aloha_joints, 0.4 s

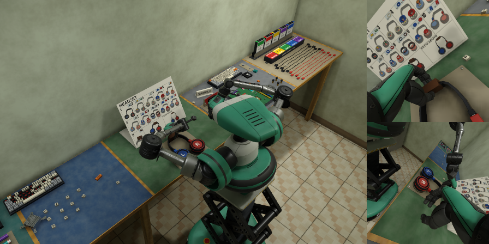R joints 95 79 -76 122 121 -74 -46, 381 -198 150, -1 -1 -100, 3 100 -1, 26, tips 15 26 124, 24 68 126, 6 67 126, -10 40 66, -21 39 60. L joints 116 31 -117 114 53 -65 95, 516 40 46, 6 0 -100, -100 3 -6, 21, tips 15 -28 124, 23 -65 125, 6 -64 125, -10 -41 60, -21 -40 54. Torso joints 223. Base. Camera -488 874 1426, 53 -49 -70, -68 -73 0
[2.026, 0.543, -2.045, 1.991, 0.921, -1.133, 1.655, 0.22, 0.015, -0.028, 0.124, 0.023, -0.065, 0.125, 0.006, -0.064, 0.125, -0.010, -0.041, 0.060, -0.021, -0.040, 0.054, 1.655, 1.374, -1.320, 2.128, 2.110, -1.286, -0.806, 0.27, 0.015, 0.026, 0.124, 0.024, 0.068, 0.126, 0.006, 0.067, 0.126, -0.010, 0.040, 0.066, -0.021, 0.039, 0.060, 0.223, 0.000, 0.000, 0.000]

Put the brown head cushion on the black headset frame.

[2.003, 0.556, -2.053, 1.995, 0.883, -1.114, 1.677, 0.07, 0.015, -0.034, 0.123, 0.023, -0.063, 0.125, 0.006, -0.061, 0.124, -0.010, -0.041, 0.060, -0.021, -0.040, 0.054, 1.655, 1.373, -1.320, 2.129, 2.109, -1.286, -0.805, 0.28, 0.015, 0.026, 0.124, 0.024, 0.068, 0.125, 0.006, 0.067, 0.126, -0.010, 0.040, 0.065, -0.021, 0.039, 0.060, 0.223, 0.000, 0.000, 0.000]
